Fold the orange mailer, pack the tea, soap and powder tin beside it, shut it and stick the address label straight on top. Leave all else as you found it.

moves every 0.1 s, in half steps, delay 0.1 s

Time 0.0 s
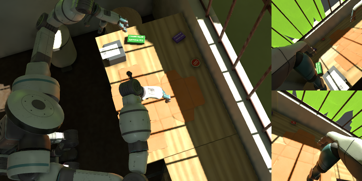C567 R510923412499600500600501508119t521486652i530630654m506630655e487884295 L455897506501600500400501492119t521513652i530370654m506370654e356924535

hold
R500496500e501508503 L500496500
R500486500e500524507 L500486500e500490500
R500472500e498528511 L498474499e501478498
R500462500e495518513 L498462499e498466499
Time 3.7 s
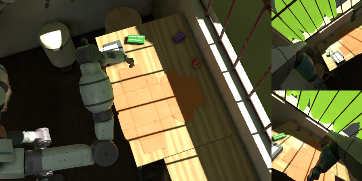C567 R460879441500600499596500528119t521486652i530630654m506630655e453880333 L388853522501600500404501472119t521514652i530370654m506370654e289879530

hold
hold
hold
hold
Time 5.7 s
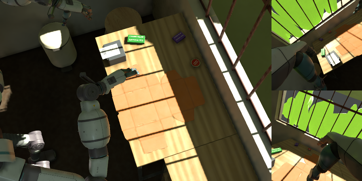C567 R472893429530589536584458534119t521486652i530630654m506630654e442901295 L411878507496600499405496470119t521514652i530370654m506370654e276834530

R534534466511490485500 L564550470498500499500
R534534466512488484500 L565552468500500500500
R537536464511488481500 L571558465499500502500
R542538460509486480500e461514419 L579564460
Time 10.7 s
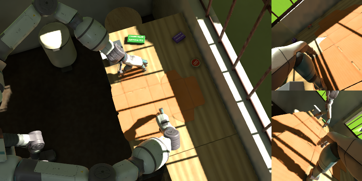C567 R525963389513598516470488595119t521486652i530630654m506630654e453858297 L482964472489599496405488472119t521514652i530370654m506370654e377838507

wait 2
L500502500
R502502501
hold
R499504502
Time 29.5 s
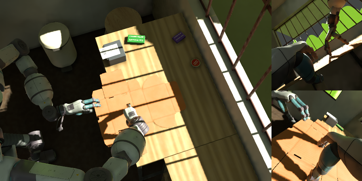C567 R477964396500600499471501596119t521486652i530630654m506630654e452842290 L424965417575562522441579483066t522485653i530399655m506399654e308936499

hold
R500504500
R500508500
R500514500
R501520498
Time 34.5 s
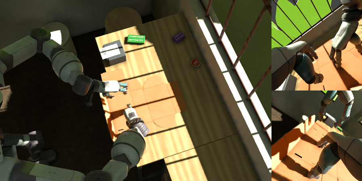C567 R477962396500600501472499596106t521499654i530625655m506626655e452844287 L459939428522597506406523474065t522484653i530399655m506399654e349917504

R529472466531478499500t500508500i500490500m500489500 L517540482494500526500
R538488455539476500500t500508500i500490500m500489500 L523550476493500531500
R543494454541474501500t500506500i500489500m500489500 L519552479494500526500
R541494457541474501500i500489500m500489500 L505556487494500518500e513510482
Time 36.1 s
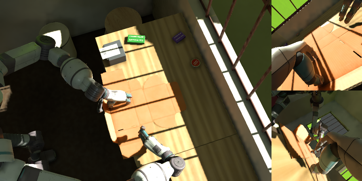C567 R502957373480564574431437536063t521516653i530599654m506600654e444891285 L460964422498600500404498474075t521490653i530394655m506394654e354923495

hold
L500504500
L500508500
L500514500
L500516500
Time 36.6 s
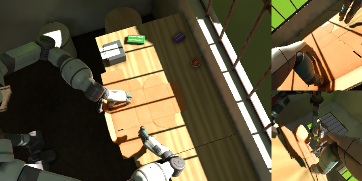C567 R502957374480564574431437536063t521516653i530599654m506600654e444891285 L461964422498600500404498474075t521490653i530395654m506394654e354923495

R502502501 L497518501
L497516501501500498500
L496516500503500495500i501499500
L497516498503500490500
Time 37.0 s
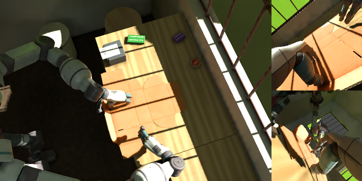C567 R502957373480564574431437536063t521516653i530599654m506600654e444891285 L461964422501600500404501473075t521490653i529395654m506394654e353924495

L495516497504500489500t501500501i501498501
L495516497504500489500
L495516497504502486500m500499501
L495518497504502486500
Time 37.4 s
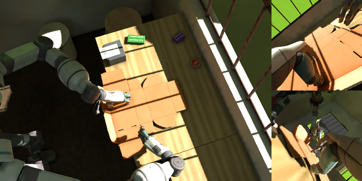C567 R501957374480564574431437536063t521516653i530599654m506600654e444891285 L460964422508600502404509473075t521490653i530394655m506394654e350925496

L495518497504500486500
L498518496505500487500
L498518496504500489500i500496499
Lt501496500i500500499m500502499
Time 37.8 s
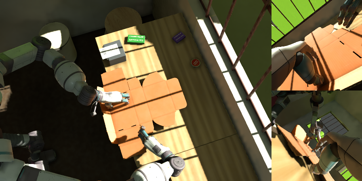C567 R501957374480564574431437536063t521516653i530599654m506600654e444891285 L459964422518598505405519474076t520490653i530394655m506393655e347927496

Lt502493500i500503500m500503500
Lt502491500i500505500m500504500
L502518501501500498500t502493500m500503500
Lt502495500i500503500m500502500
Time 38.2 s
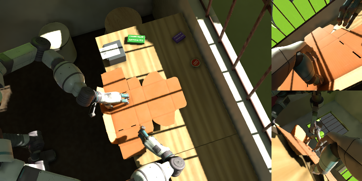C567 R501957373480564574431437536063t521516653i530599654m506600654e444891285 L459964421521598505406521474075t519489653i530393655m505394654e346928496

Lt502497500i500501500m500501500
R502506508 Lt502498500
R501512522 Lt502499500m500499500
R498514536 Li499500500
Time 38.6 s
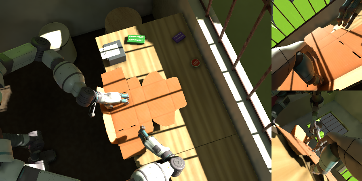C567 R501957374480564574431437536063t521516653i530599654m506600654e444891285 L459964421521598505406522474074t519489653i530394655m505395654e345928496

R493510544 Lt502499500
R490504550
R489502551 L502516501t502500500i500499500
R490504550e504496516
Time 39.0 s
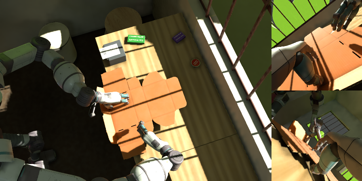C567 R500958383480564574431437536063t522516653i530599654m506600654e445893290 L459964421521598505406522474074t519489653i530395655m505395654e345928496

R488504549
R489502551 Lt503500501
R489502551t499501500
R492502542
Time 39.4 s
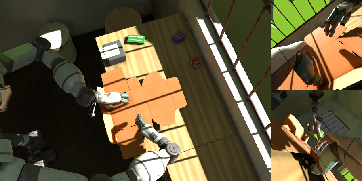C567 R497959393480564574431437536064t522515653i530599654m506600654e446893293 L459964421521598506406522474074t519489652i530394654m505395654e345928496

R497502521
hold
hold
hold
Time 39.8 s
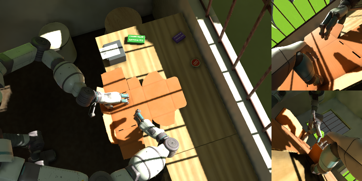C567 R495958398480564574431437536063t521516653i530599654m506600654e446893296 L459964421521598505406522474074t519489653i530394654m505395654e346928496

hold
R502504501
R503506502
hold
Rt500501501
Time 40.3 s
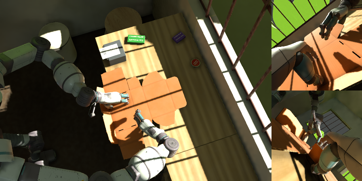C567 R496959398480564574431437536063t521516653i530599654m506600654e446893296 L459964421521598506406522474074t519489653i530394654m505395654e345928496

hold
hold
L503520502501500503500
Rt501500500 L505522503498500511500
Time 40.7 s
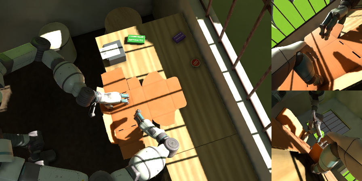C567 R496959398480564574431437536063t521517654i530599654m506600654e446893296 L459964421521598506406522474074t519489653i530394654m505395654e345928496

L507526504496498514500
Rt500500499 L507526504495498516500
Rt500500499 L507528504496500519500
L507528504496500519500
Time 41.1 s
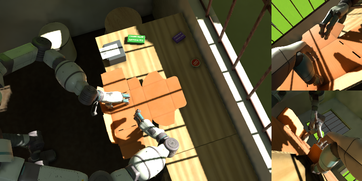C567 R495959398480564574431437536063t521516654i530599654m506600654e446893296 L460964421514599503404514474074t519489653i530394654m505395654e348927496

L505530503498498520500
L503530502498498520500
L502530504497498517500
L501532503497500512500
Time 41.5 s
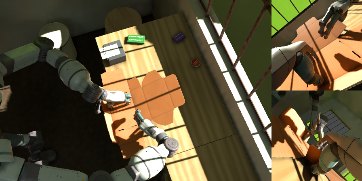C567 R495959399480564574431437535064t521516653i530599654m506600654e446894297 L461964421503600500404503474074t519490653i530395654m505395654e352925495

hold
L497532501
hold
hold
R498500496503490488500
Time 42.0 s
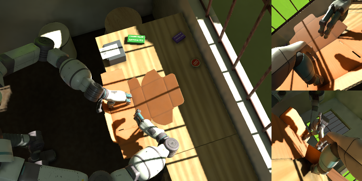C567 R495959399480564574431437535064t521516653i530599654m506600654e446894297 L461964422501600499403501474074t520490653i530395654m505395654e353925495

R492500493506480478500t501501500
R491500492508478475500
R491500492509478473500t500504500
R489498491509476473500t499506500
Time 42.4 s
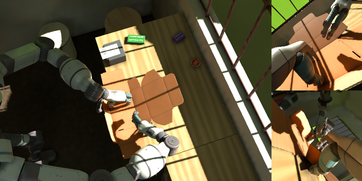C567 R493959397480563575418447522068t523512653i530599654m506600654e446893298 L461964422500600499403500474074t520490653i530395654m505396654e353925495

R489498491509476473500t498507500
R489500491510480471500t498509500
R488504493510484471500t498510500
R486504492513484470500t497510500
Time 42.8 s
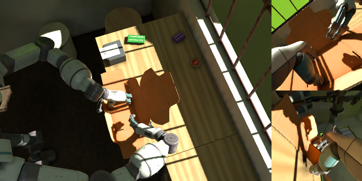C567 R491959395481560577407464505068t523512653i530599654m506600654e447890296 L461964422500600499403500474074t520490653i530395654m505396654e353925495

R486504492514484469500t497511500e500482465
R485506494514486469500e499482462
R485508494513486470500t498511500
R484510495511486469500
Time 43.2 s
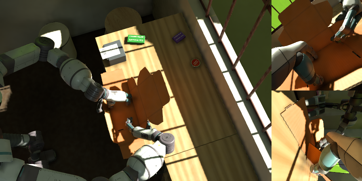C567 R488959393486556582401486492064t521515654i530600654m506600654e447887289 L461964422500600499403500474074t519490653i530395654m505395654e353925494

R486510496509486468500
R488512497509488466500
R489512496508490467500t499508499
R482508494506490466500t499507499
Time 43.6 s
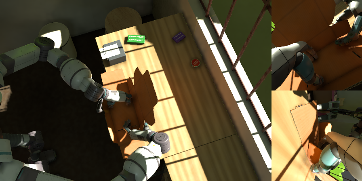C567 R486960392492552585402512483062t521517654i530600654m506600654e445885281 L461964422500600499403500474074t519490653i530395654m505395654e353925494

R480506495502490469500
R485504498500494479500
Rt499506499
Rt498505499 L497534501
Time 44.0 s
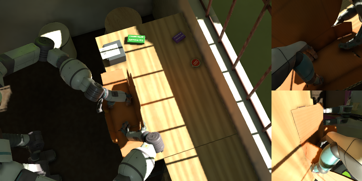C567 R483961391497551586407530478062t522518653i530600654m506600654e444882273 L461964422500600499403500474074t519490653i530395654m505395654e353925494

hold
hold
R500508500t497505499
R500514500t497504499
R500520500
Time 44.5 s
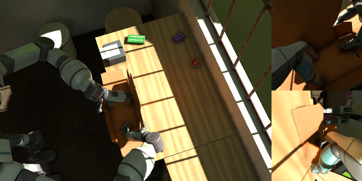C567 R483961391496551586407530478062t522517653i529599654m506600654e444882273 L461964422500600499403500474074t519490653i530395654m505395654e353925494

R499522502
R501526503t498505500i502502501
R501528503t499506500i503503501
R501528503t500506500i503504501
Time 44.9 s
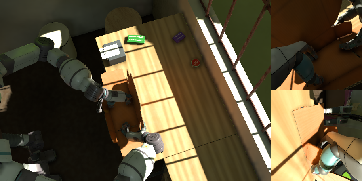C567 R483962391496551586407529478063t519515653i527597654m506600654e443883274 L461964421500600499403500474074t519489653i530394654m505395654e353925494

R502530504t501507500i503505501
Rt502507500i506506501
Ri507507501
Rt503508501
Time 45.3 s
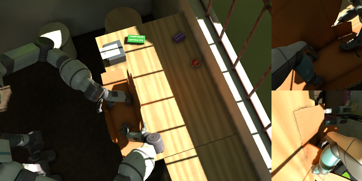C567 R483962391495551586407528478063t519515653i526596654m506600654e443883274 L460964421500600499403500474074t519489653i530394654m505394654e353925494

Rt503508501i508508502
Rt503508500i507509501 L506502501501500503500
R501534503t503507500i507509502 L503480502502498504500
R500536504i508509501 L502454501t501501500
R498534503i508509501 L498430499t500501500e523472509
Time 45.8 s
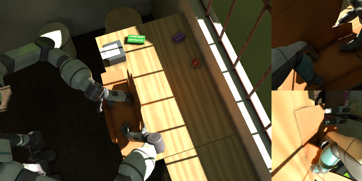C567 R484962391494551586406527478062t521517654i527598654m506600654e444883274 L460961422499600500404499473075t521489653i530393654m505394654e354925494

Ri509510501 L500432500499500502500
R498532503t502506499 L503464502
R498534503t501506499i510511501
hold
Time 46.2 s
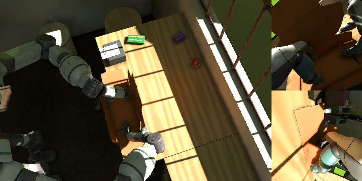C567 R483962391494551586406527478062t522516654i528598654m506600654e444883275 L460950421498600499404498473076t521490653i530394654m505394654e357920496

Ri511511501 L504494505
L502462513494500499500
Rt500506499i512512501 L502442524488500497500
L495458541475500495500
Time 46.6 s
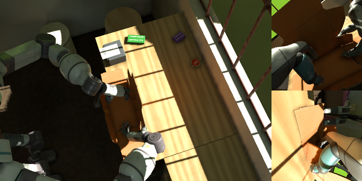C567 R483962391494551586406526478062t523517653i529598654m506600654e444883275 L460945423499600497404498473076t521490653i530394654m505394654e357919497

R499536502t499506499 L486484552466500491500
R499536502i512513501 L481498561461500491500e398494556
Rt498505500 L483500562462500489500e394488554
R499534502i512514501 L483502562462500489500
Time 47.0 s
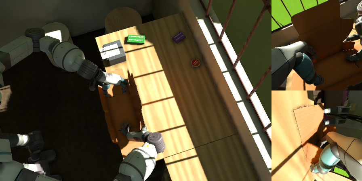C567 R483961391494551586406526478062t523517653i530598654m506600654e444883275 L456939433505596474403498474076t521490653i530394654m505394654e342917506

Rt497505500 L481504561461498491500
L481504561459498490500
Ri512514500 L481504561460500488500
Rt496504499 L481506561462500489500
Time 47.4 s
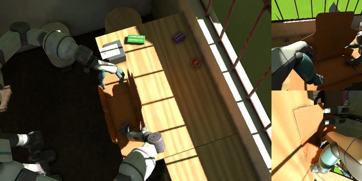C567 R483961391494551586406526478062t523517653i530598655m506600654e444883275 L452938444513585448403499474076t521490653i530394654m505394654e321914515

Ri512515500 L482510559462498489500t500503500i500498500m500497500
L480516553464494490500t500506500i500494500m500493500
Rt496503499 L479524552472488493500t500509500i500491500m500490500
Ri511515500 L477534551484476495500t500511500i500489500m500489500
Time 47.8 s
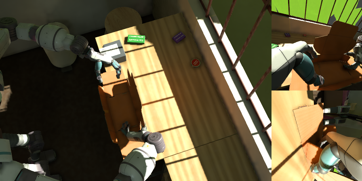C567 R483961391494551586406526478062t522517653i530599655m506600654e444883275 L447938455521568429404500472083t521494653i530390655m505390654e304909519

Rt496503500i511516500 L474544548495466497500t500512500i500489500m500489500
Rt496503500 L470552543500462500500t500512499i500491500m500489500
L475548534500466500500t500511498i500491499m500489500
Ri511516500 L488532521500478500500i500493499
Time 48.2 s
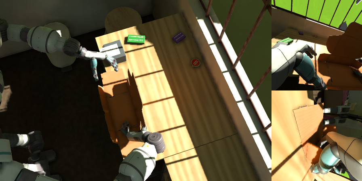C567 R484961391494551586406526478063t521516653i530599655m506600654e444883275 L441947465538564433413500450112t521508653i530376655m505376654e289910518

hold
Ri511517500
hold
hold
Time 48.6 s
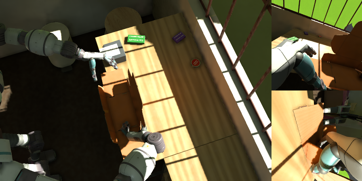C567 R484961391494551586406526478063t521516653i530599655m506600654e444883275 L440949466543564436417500445119t521513652i530370653m505370654e284914515

Ri511517500
R497534501 L506506501
L506508501
Ri511518500 L506506501
L504504500
hold
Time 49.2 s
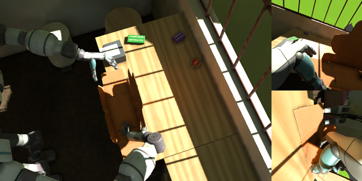C567 R484961391494551586406526478063t521516653i530599655m506600654e444883275 L441949466543564436417500445119t521514652i530370654m505370654e285915514

Rt498504500
Ri511518500
Li498500500m500512500
Rt498503500 Li495500499m501541491
Li493500499m502566465
Li494500499m503559445
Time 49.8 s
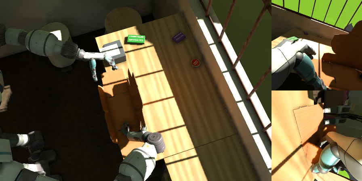C567 R484961391495551586406526478063t521516654i530600655m506600654e444883275 L441949466542564436417500445108t521514652i527372654m506398651e285915514

Lm503534454
Rt498503499
Ri511518499 Lm500503491
Lm500500494
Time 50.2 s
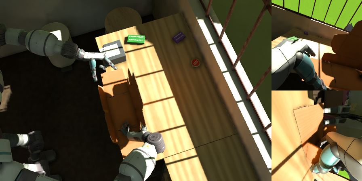C567 R484961391495551586406526478063t521516653i530600655m506600654e444883275 L441949466543564436417500445083t521514652i522375654m508446599e285915514

Lm500500495
hold
Rt499503500
Ri510519500
hold
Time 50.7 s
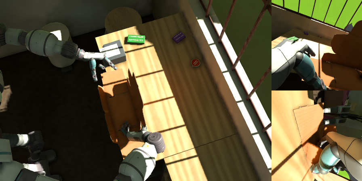C567 R484961391495551586406526478063t521516653i530600654m506600654e444883275 L441949466542564436417500445083t521514652i522375654m508446593e285915514

hold
hold
hold
hold
hold
hold
hold
hold
Ri510518500
hold
hold
hold
Rt499504500
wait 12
Rt498504499
hold
hold
hold
hold
hold
hold
Rt498504500
hold
L503512499
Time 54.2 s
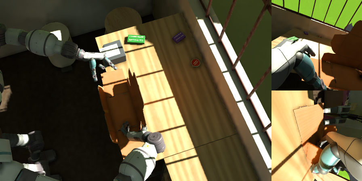C567 R484961391494551586406526478064t521516653i530600654m506600654e444883275 L441949466542564436417500445083t521514652i522375654m508446593e285915514

L496544491e497514489
Ri509518501 L494570478
L504560461
L521536452
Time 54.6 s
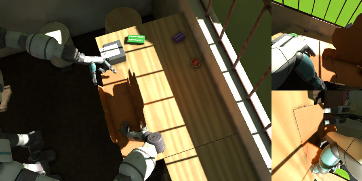C567 R484961391494551586406526478064t521516653i529600655m506600654e444883275 L439959463542564436417500445083t521514652i522375654m508446593e284918512

Ri510518499 L536518458
L547512474
Ri511517499 L560506493502502501500
Ri511517499 L565504503
